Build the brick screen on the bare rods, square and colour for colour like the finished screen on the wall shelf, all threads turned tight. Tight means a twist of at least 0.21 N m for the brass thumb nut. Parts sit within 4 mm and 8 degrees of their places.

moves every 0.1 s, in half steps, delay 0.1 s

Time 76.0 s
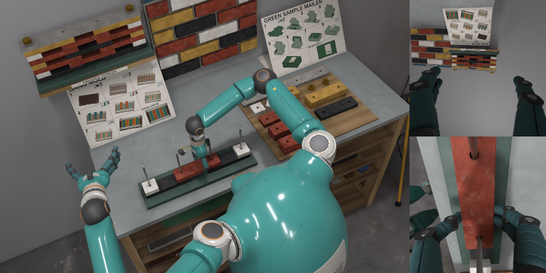C550 R463841497501600499460502592049t500467645i512533646m488533646e527759528 L390743436473525593404500472126t500575645i512426647m488426647e437746315

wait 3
Rt500527492i500478494m500478494
Rt500509499i500492499m500492499
Rt500499500i500501500m500501500
R500496500t500498500i500502500m500502500
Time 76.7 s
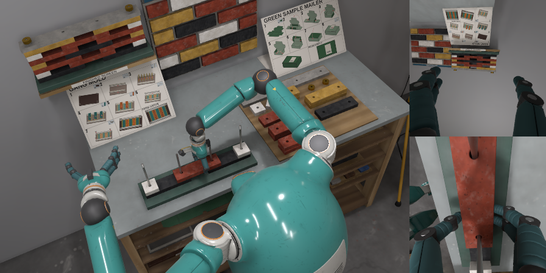C550 R463842497501600499460501592051t500465645i512533646m488533646e527760528 L390743436473525593404500472126t500575645i512426647m488426647e437746315

R500474500t500498500i500503500m500503500
R498442499t500497500i500504500m500504500
R500408500t500490500i500510500m500510500
R500386500t500492500i500508500e516438489
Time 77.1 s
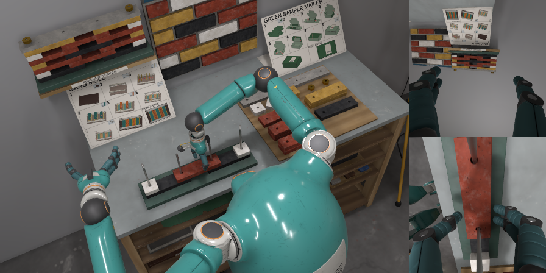C550 R463833497501600499460501592058t500462645i512537646m488537646e528757528 L390743436473525593404500472126t500575645i512426647m488426647e437746315

R500372500i500506500m500506500
R504372502
R533390514
R565416530
